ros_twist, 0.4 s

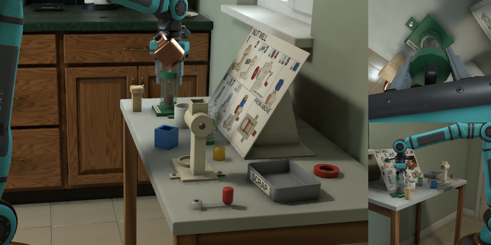R 464 515 100, 1 0 -100, 96 -28 1, 54. Camera 624 -1289 541, -6 95 -30, 100 7 3

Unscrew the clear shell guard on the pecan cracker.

twist: {linear: {x: -0.001, y: 0.000, z: 0.000}, angular: {x: -0.02, y: 0.00, z: 1.99}}
gripper: {position: 0.046}
